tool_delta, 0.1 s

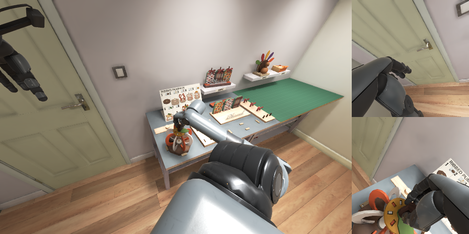R 22 532 527, 1 100 0, -64 0 77, 14, tips 16 30 123, 25 61 124, 6 62 124, -13 41 58. L -390 154 294, 0 100 0, 81 0 -59, 96, tips 17 13 122, 29 -106 123, 6 -107 125, -18 -107 121. Camera 726, 0 65 76, 100 0 0

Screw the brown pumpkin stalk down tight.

R502501502500500553486t502513496i499492497m500492497r500501499 L500500500
